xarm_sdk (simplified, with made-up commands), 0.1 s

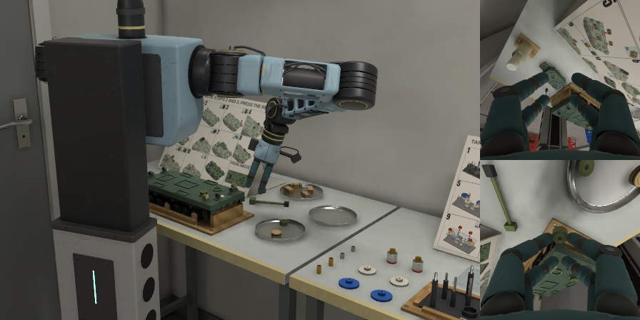R 303 -216 881, -7 30 -95, -98 -21 0, 17, tips 18 -17 131, 19 17 131, -19 10 128, -19 -10 128. L 564 219 981, -22 -9 -97, 38 -93 0, 30, tips 19 23 131, 19 -23 131, -19 -23 131, -19 23 131. Base. Camera -1170 -738 1449, 89 34 -30, 36 -93 0
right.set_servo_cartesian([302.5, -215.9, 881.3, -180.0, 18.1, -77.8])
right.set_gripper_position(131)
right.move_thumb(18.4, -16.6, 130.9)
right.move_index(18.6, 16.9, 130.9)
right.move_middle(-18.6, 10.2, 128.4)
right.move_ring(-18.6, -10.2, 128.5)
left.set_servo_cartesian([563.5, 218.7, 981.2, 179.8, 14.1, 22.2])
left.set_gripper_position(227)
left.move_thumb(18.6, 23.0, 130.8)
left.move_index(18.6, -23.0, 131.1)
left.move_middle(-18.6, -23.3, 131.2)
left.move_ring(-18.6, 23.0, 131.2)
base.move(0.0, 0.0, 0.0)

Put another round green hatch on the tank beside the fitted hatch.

right.set_servo_cartesian([311.5, -151.8, 918.7, -180.0, 18.2, -77.7])
right.set_gripper_position(19)
right.move_thumb(18.4, -12.0, 129.6)
right.move_index(18.6, 10.0, 128.9)
right.move_middle(-18.6, 9.9, 128.2)
right.move_ring(-18.6, -10.8, 128.6)
left.set_servo_cartesian([564.0, 218.9, 981.0, 179.8, 14.2, 22.2])
left.set_gripper_position(224)
left.move_thumb(18.6, 22.3, 131.1)
left.move_index(18.6, -22.9, 131.6)
left.move_middle(-18.6, -23.4, 131.3)
left.move_ring(-18.6, 23.5, 131.2)
base.move(0.1, 0.0, 0.0)
